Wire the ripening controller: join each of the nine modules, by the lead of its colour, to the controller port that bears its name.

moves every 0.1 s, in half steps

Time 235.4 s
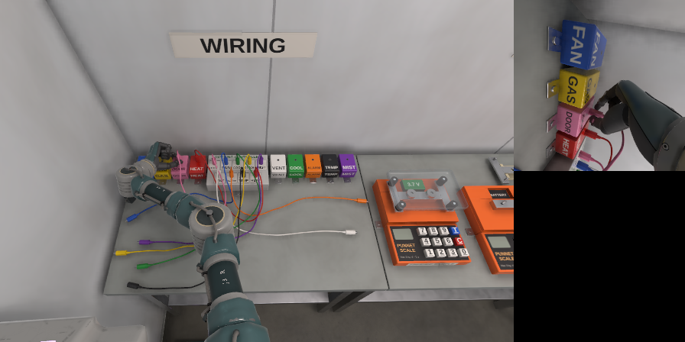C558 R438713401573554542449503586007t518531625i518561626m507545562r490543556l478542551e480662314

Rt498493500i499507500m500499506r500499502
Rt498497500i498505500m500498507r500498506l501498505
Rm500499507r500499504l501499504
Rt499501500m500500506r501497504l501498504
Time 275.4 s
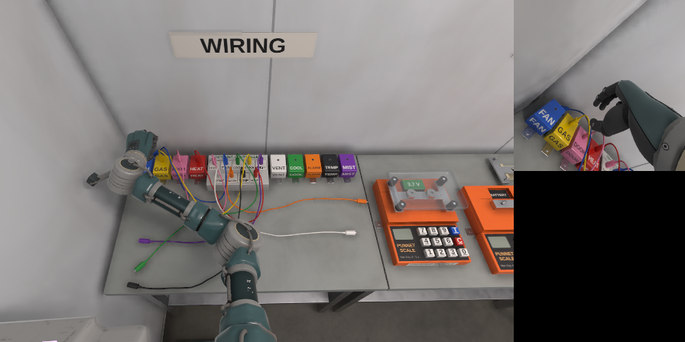C558 R422689391511588546478457588024t515527625i524565625m506566625r490540566l478539559e494675310

R511498511495532524500t501505499i499497499m500497499e495466519
R511498511495532524500t501516496i499492498m500492497r500500498l501500498e494466518
R510498509495532524500t500504499i500498500m500498500r500501500l501500500e493466516
R508500510495532524500t499496501i500503501m500502501r500500501e492462516
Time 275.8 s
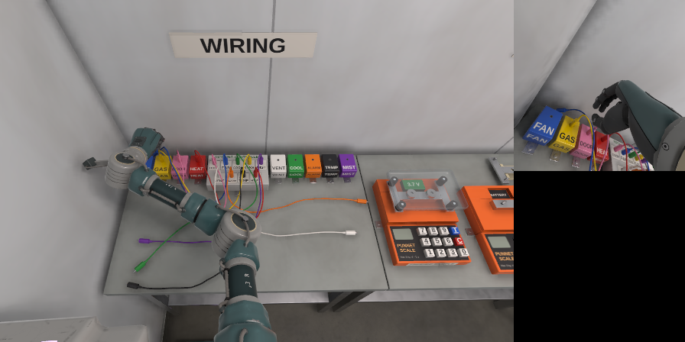C558 R424689394505591540507459591008t516537622i523560624m506560624r490540565l479539558e493669313

R509498511495532524500r500500501e491464515
R509498511495530524500e490466513
R510500509495530524500e490466513
R510500509495532524500e489464511
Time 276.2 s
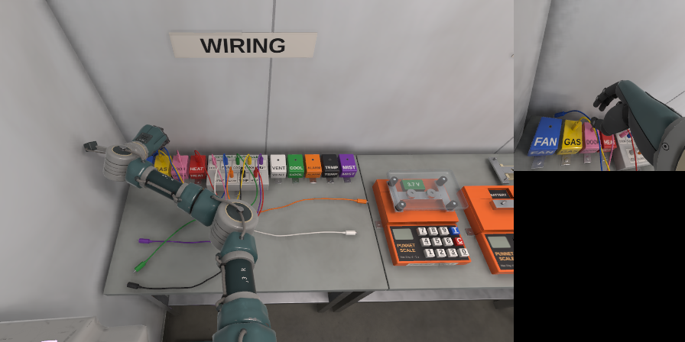C558 R426689396498593536534466588020t514529624i523564625m506564625r490540566l479539559e492661316

R508500510495532524500e487464510
R508500510495532524500e486464508
R510502509495532524500e486466508
R508502510495532524500e484468504
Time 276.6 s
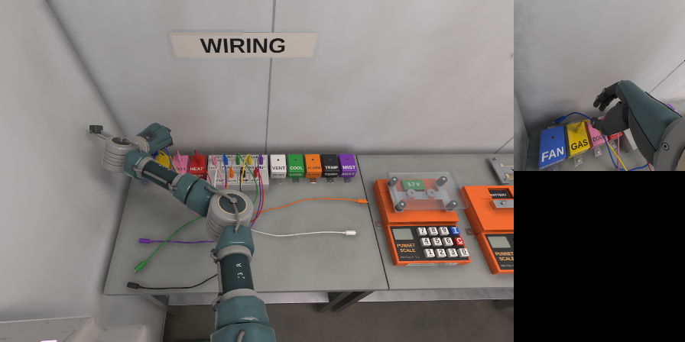C558 R428690399489593535559478578020t514529624i523564625m506564625r490540566l479539559e489654318

R507504508495530524500e485466506
R507504508495530524500e484470504
R509508511495530524500e481478501
R507512512494528522500e476482499
